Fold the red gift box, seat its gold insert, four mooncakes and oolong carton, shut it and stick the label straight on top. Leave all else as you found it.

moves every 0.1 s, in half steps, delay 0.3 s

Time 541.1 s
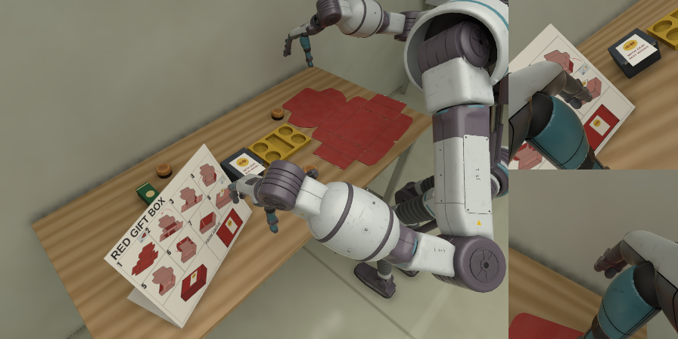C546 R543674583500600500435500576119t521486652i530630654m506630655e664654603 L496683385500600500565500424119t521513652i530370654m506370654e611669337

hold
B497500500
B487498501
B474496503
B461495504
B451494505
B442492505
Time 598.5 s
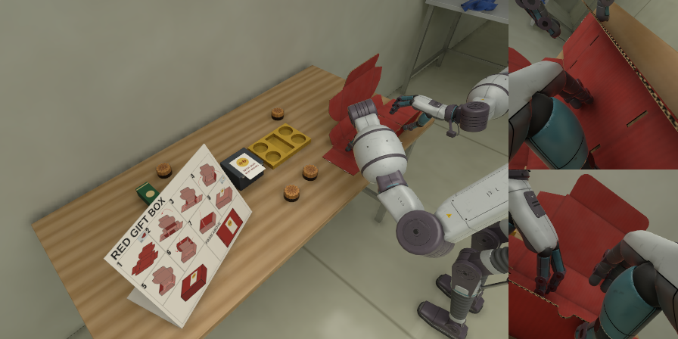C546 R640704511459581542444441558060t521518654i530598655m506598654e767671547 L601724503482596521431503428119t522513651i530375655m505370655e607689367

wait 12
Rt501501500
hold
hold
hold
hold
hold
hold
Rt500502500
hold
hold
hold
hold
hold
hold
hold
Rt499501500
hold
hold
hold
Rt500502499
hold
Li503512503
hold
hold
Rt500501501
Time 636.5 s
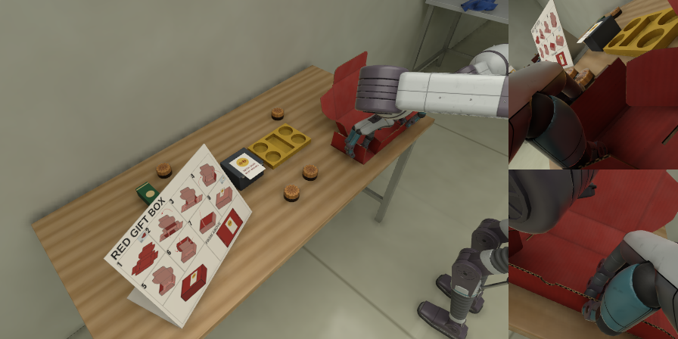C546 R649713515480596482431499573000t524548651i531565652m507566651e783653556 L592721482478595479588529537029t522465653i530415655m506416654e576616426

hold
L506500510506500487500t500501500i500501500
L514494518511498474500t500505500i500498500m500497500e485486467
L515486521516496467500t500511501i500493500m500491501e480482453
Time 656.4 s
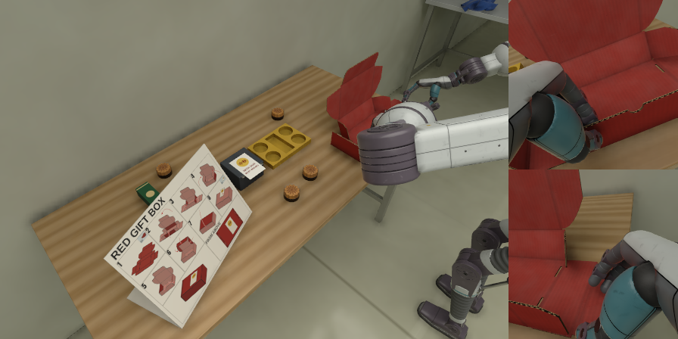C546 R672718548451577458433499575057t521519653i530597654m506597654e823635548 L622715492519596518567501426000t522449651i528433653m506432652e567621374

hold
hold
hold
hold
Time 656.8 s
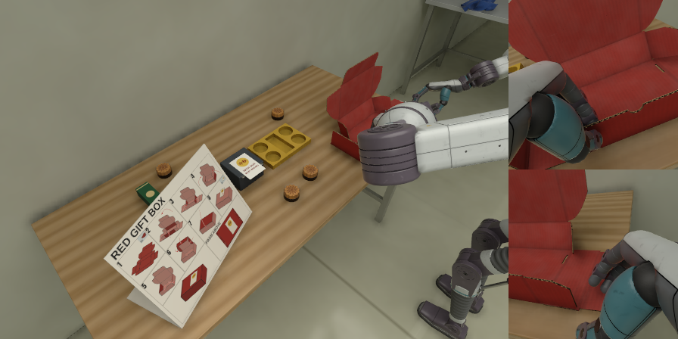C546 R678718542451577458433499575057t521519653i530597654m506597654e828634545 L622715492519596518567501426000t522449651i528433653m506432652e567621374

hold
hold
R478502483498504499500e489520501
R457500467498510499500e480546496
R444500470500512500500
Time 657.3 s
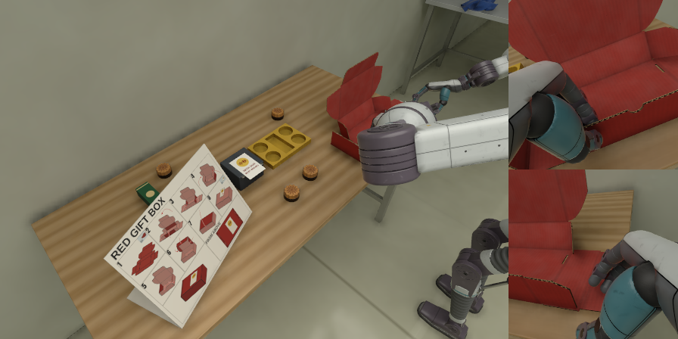C546 R678718542452577458433499575057t521519653i530597654m506597654e828634545 L622715492519596518567501426000t522449651i528433653m506432652e567621374

R447498489501514498500
R453500512501514498500
R454502529500516500500
R450502536502512501500
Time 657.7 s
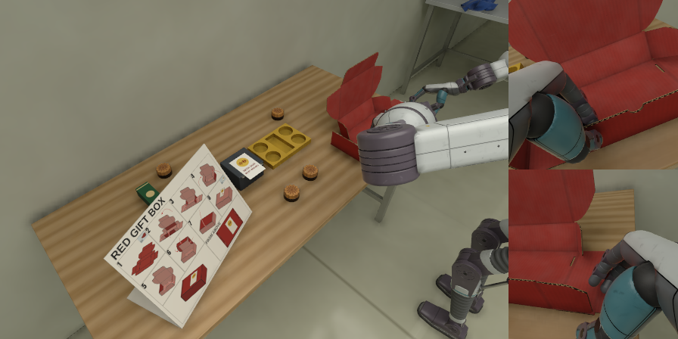C546 R670718538449576460438500579057t521519653i530597654m506597654e823644544 L622715492519596518567501426000t522449651i528433653m506432652e567621374

R444504530500508500500
R435502517500500500500
R432504504500494500500t501501500
R435504486500488500500t502501500m500499500e443516517
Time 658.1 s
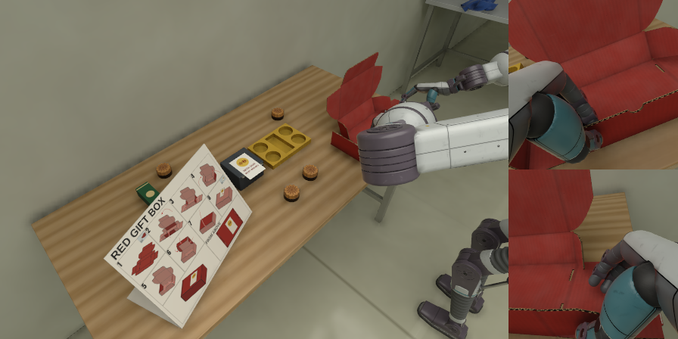C546 R662718542446577465445500584058t521519653i530597654m506597654e818650544 L622715492519596518567501426000t522449651i528432653m506432652e567621374

R443504474500486500500t502502500i500499500m500498500
R451502461500484500500t502505500i500497500
R461504454500486500500t502518498i500489499m500495499
R470500458500490500500t503530494i500481497m500490498
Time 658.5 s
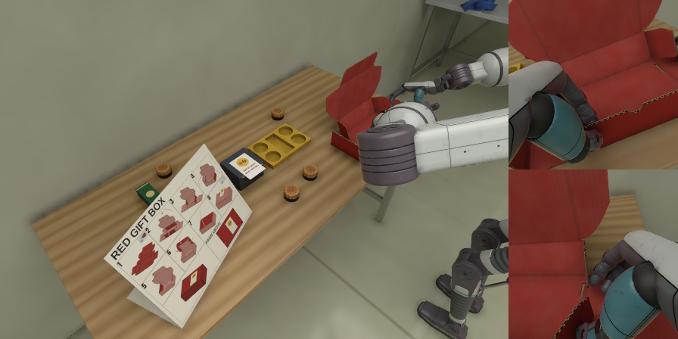C546 R649718543447576463442500582058t520519653i530597654m506597654e807655547 L622715492519596518567501426000t522449651i528433653m506432652e567621374

R486502469500494500500t503532491i500478495m500487497
R507500496500496500500t502517495i500487497
R528500525t501502500i500497500m500497500
R549496555t499490504i500506502m500502501e542446514
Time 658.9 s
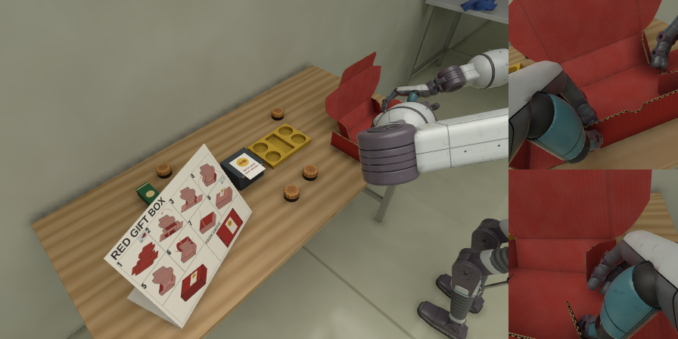C546 R641718534451577458434500575031t521537651i530585653m506591653e799658548 L622715492519596518567501426000t522449651i528432653m506432652e567621374

R561492571t499483506i500510503m500503502e551430517
R567486579t498477505i500516503m500507502e554422515
R566484575499502498500t499486504i500508503m500501502
R559482562498506493500t499490501i500506501m500503501
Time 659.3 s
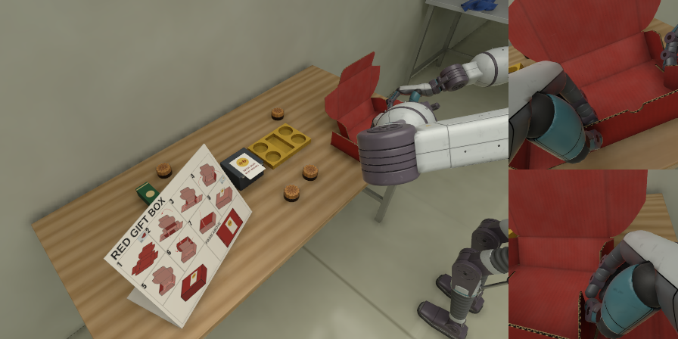C546 R648717539452577458433499574011t523548649i530575651m506584652e806649550 L622715492519596519567501426000t522449651i528432653m506432652e567621374

R553484546495510488500t500497500i500501500m500499500
R542484528495516480500t500495500i500504500m500504500
R535486516495520474500t500499500i500501500m500501500
R529486508494522471500t500496500i500504500m500504500
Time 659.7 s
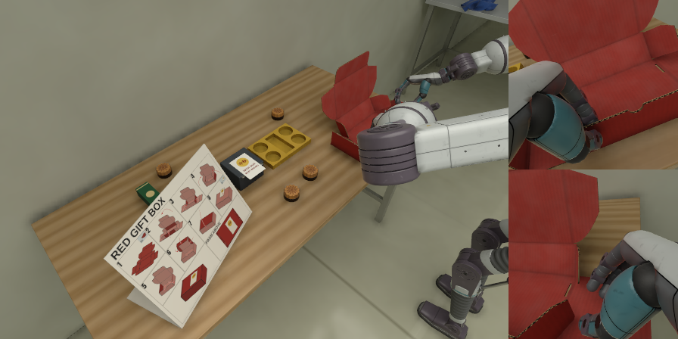C546 R660713551452577458435501576037t521530653i530587655m506587655e814639551 L622715492519596518567501426000t522449651i528432653m506432652e567621374

R527488506494524469500t500498500i500501500m500502500
R526490503494526469500t500495500i500505500m500505500
R524490503494524471500t500493500i500507500m500507500
R514494502495514480500t500491500i500509500m500509500
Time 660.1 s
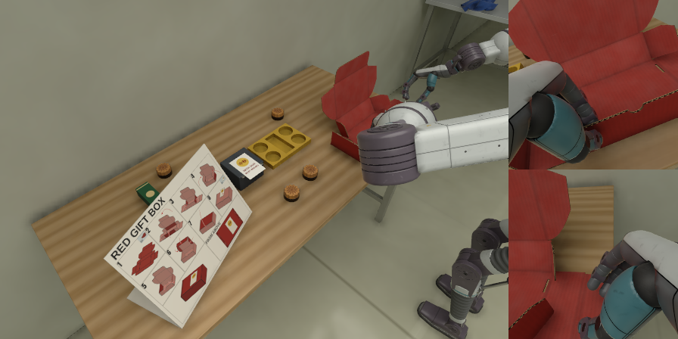C546 R669710555459582460446513583043t521526653i530590654m506590654e817633552 L622715492519596518567501426000t522449651i528432653m506432652e567621374

R503498503
hold
R498502501501500498500
hold
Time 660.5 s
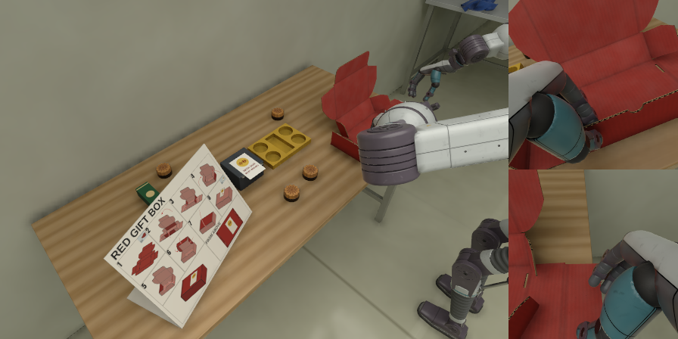C546 R675708556469587463464525590061t521518653i530599654m506599655e816632553 L622715492519596518567501426000t522449651i528432653m506432652e567621374

hold
Re497492503
R497504503e495482509
Re492474512
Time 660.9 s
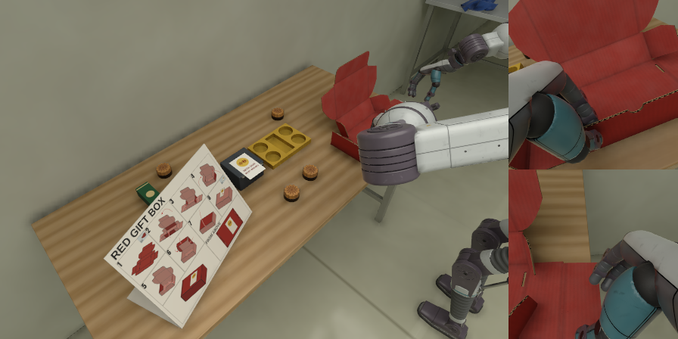C546 R675708555469588463464525590065t521516653i530600654m506601655e816632553 L622715492519596518567501426000t522449651i528432653m506432652e567621374

Re492474512
Re495472511
Re493472510
Re493472510
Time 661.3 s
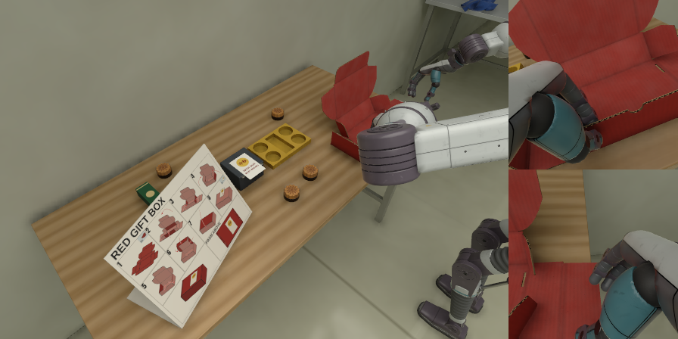C546 R675708555469588463464525590065t521516653i530600654m506601655e815629554 L622715492519596518567501426000t522449651i528432653m506432652e567621374

Re490472512
Re490474512
Re491474510
Re491474510
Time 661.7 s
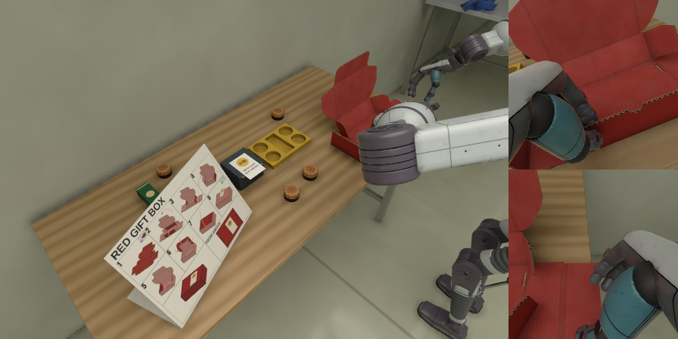C546 R675708556469588463464525590065t521516653i530600654m506601655e813622557 L622715492519596518567501426000t522449651i528432653m506432652e567621374

Re489472509
R498504501498500499500e489474509
Re489472509
Re489474509
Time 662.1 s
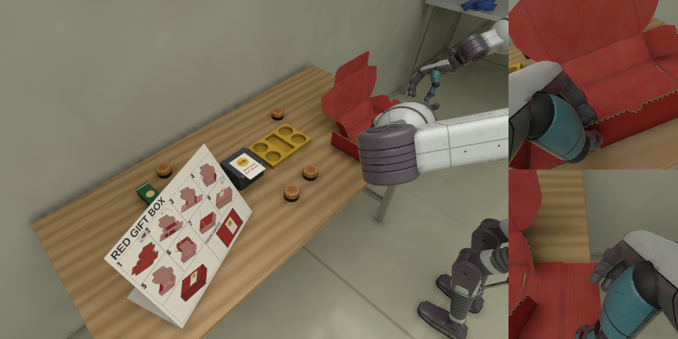C546 R675708556469588463464525590065t521516653i530600654m506601655e811617559 L622715492519596518567501426000t522449651i528432653m506432652e567621374

R498502501e487474509
Re487472509
Re487472509
Re485474508
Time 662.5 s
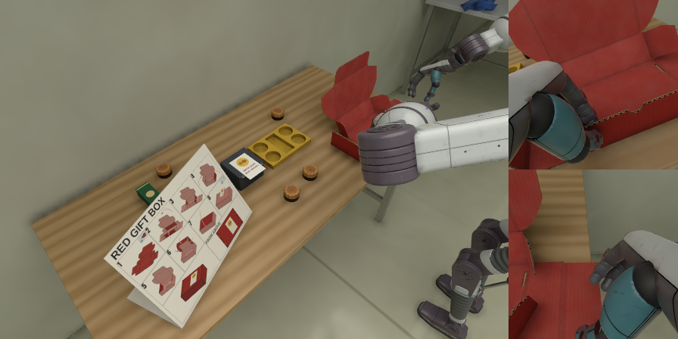C546 R675708556469587463464526590065t521516653i530600654m506601655e809611561 L622715492519596518567501426000t522449651i528432653m506432652e567621374

Re483470510
Re481468509
Re481468509
Re479468509
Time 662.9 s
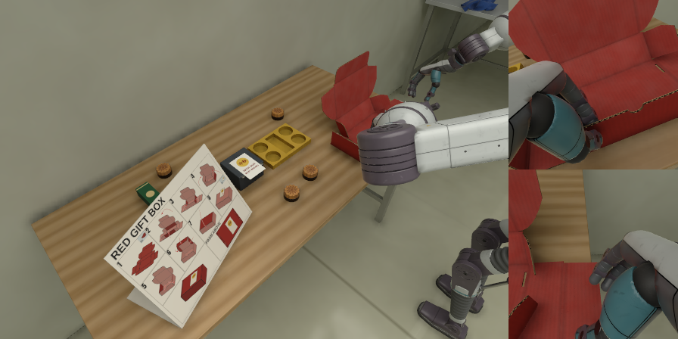C546 R675708555469587463464526590065t521516653i530600654m506601655e806605563 L622715492519596518567501426000t522449651i528432653m506432652e567621374

Re479468509
Re477464508
Re475466508
Re475464508
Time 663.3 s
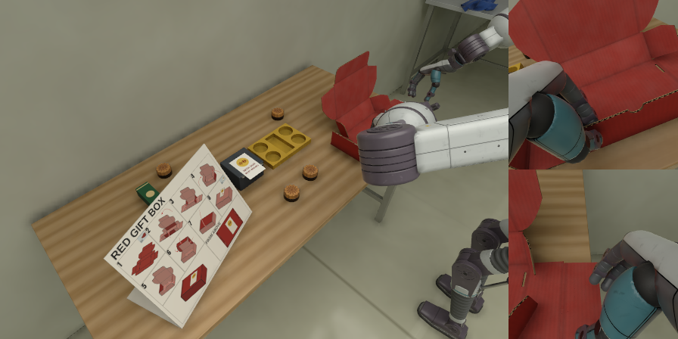C546 R675708555469587463464526590065t521516653i530600654m506601655e802599565 L622715492519596518567501426000t522449651i528432653m506432652e567621374

Re473464507
hold
Re489488503
hold
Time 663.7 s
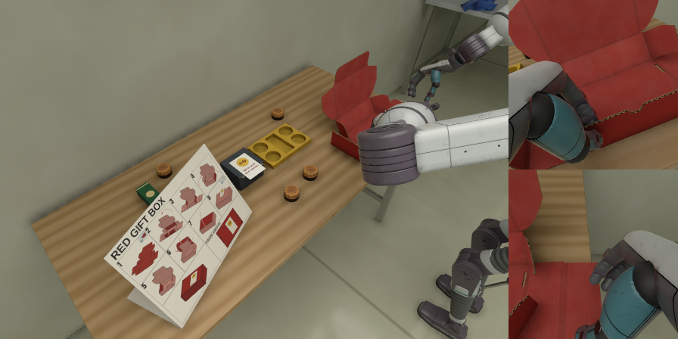C546 R675708555469587463464525590065t521516653i530600654m506601655e798594566 L622715492519596518567501426000t522449651i528432653m506432652e567621374

hold
hold
hold
R502504499493514494500t501499500i500501500m500501500e506510500 L498520501
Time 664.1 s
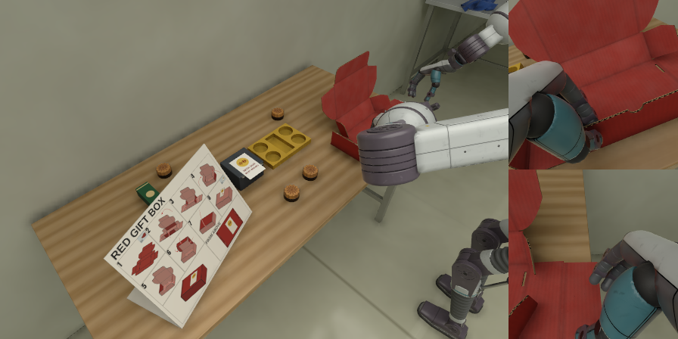C546 R675708555469588463464526590065t521516653i530600654m506601655e796590566 L622715492519596518567501426000t522449651i528432653m506432652e567621374

R507504496488526490500m500501500e509522498 L498516501
R510502493487532488500t500498500i500502500m500502500e509524498 L498512501
R510502493487532488500i500501500m500501500e506522500 L498506501
R508502492487534488500t500498500i500502500m500501500e502522501 L498502501
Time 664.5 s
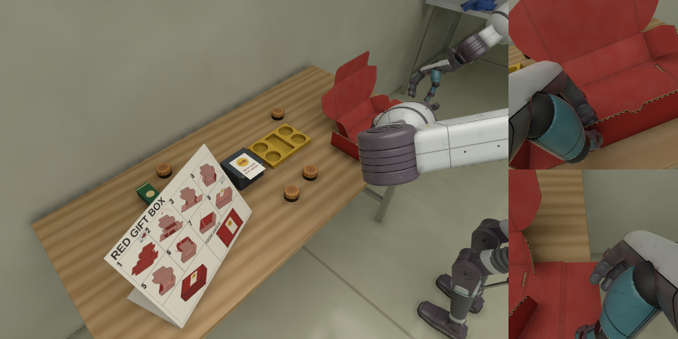C546 R675708555469587462467527590065t521515653i530601654m506601655e796591566 L622714492519596518567501426000t522449651i528432653m506432652e567621374

R510504493485534487500e500526500 L498498499
R510500493485532487500t500498500i500502500m500502500e500524500 L500492500
R513504491485532487500t500499500m500501500e496524501 L502490499
R513502491487532488500t500498500i500502500m500502500e493514502 L502488499
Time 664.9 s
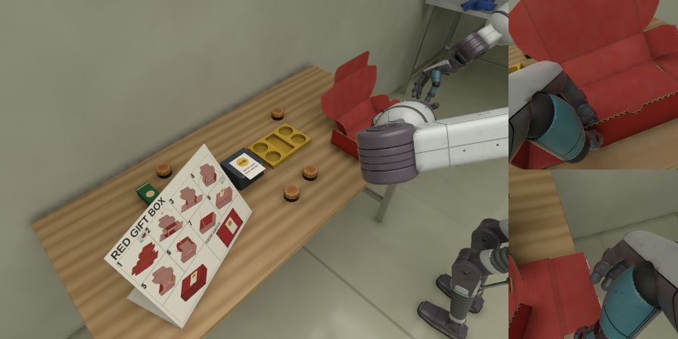C546 R677708554467586461491538592069t521514653i530602654m506603654e798596566 L622714492519597518567500426000t521449651i528432653m506431652e567620374

R511502491487532488500t500499500i500501500m500501500 L500488500
R510508493487528488500t500498500i500502500m500502500 L500490500
R508514494488524490500i500501500 L500492500
R505524495493516494500 L500490500
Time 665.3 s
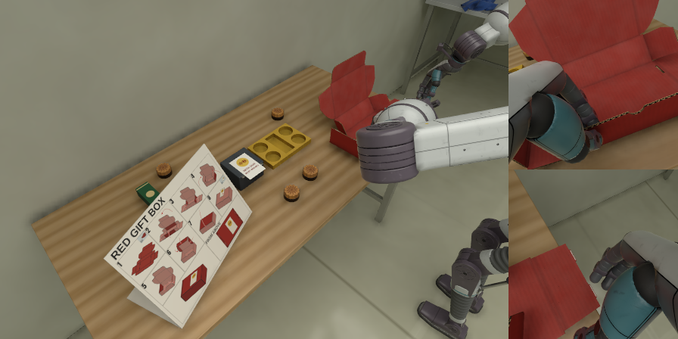C546 R680708552465585460516547587072t521512653i530604654m506604654e798600566 L622712492519597518567501426000t521449651i528432653m506431653e567619374

R504532495495510495500 L500488500
R503540497 L501488498
R502542501e484512504 L501490498
R502530501e489506503
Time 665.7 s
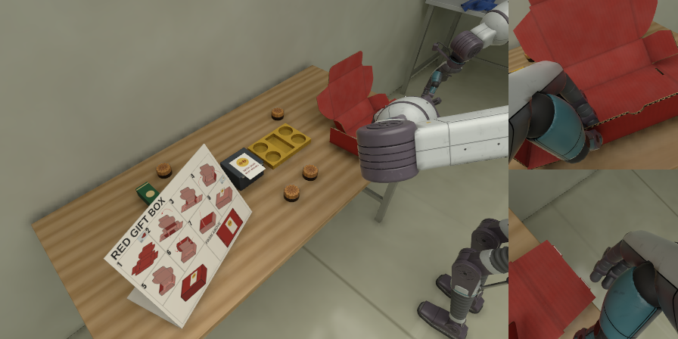C546 R681710551463584460534552578075t521510653i530606654m506606654e795601567 L622710492519597518567501426000t521449651i528432653m506431653e567618373

hold
hold
L500500500
hold
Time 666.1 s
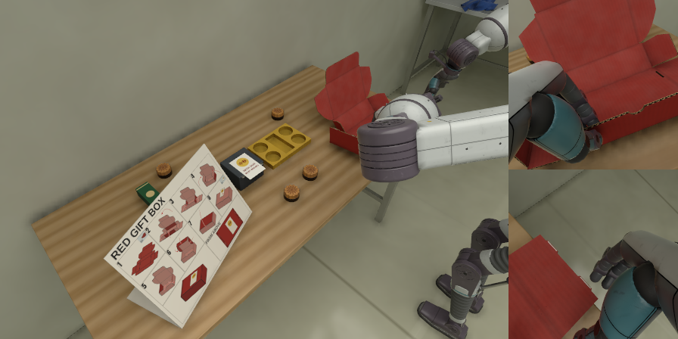C546 R682718550463584460536553577075t521510653i530606654m506606654e792604568 L621707492519597518567501426000t521449651i528432653m506431653e566617373

hold
L502502499
R501500498 L503500497e499492504
Le499492504
hold
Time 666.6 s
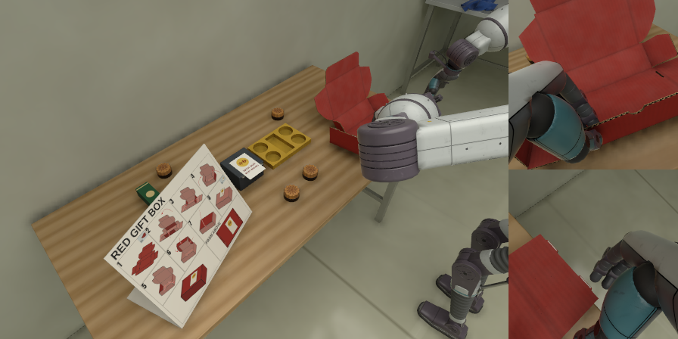C546 R682718550463584460536553577075t521510653i530606654m506606654e792604568 L621707492519597518567501426000t521449651i528432653m506431653e566617373

hold
hold
R490500493
R480502484
